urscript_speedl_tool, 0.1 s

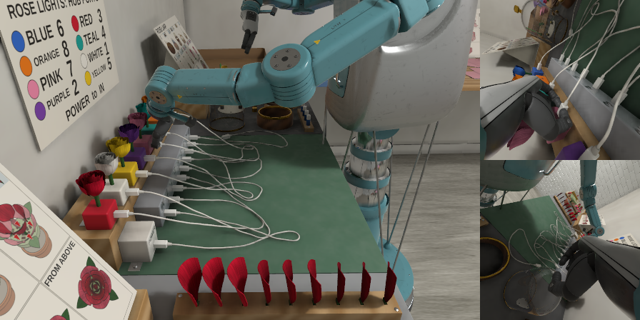R 13 253 1233, -25 97 0, -2 0 -100, 8, tips 18 31 107, 18 63 108, 6 43 74. L -240 409 848, -44 90 -5, -4 -7 -100, 2, tips 21 -34 106, 19 -57 109, 6 -45 63. Base. Camera 512, -1 48 88, 100 3 0

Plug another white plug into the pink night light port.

speedl(in_tool([0.000, 0.000, 0.000, 0.00, 0.00, 0.00]), a=5) # right
rq_move(234) # right
set_thumb([0.000, 0.000, 0.000]) # right
set_index([0.000, 0.000, 0.000]) # right
set_middle([0.000, 0.000, 0.000]) # right
speedl(in_tool([0.000, 0.000, 0.000, 0.00, 0.00, 0.00]), a=5) # left
rq_move(255) # left
set_thumb([0.000, 0.000, 0.000]) # left
set_index([0.000, 0.000, 0.000]) # left
set_middle([0.000, 0.000, 0.000]) # left
set_base([0.000, 0.000, 0.00])
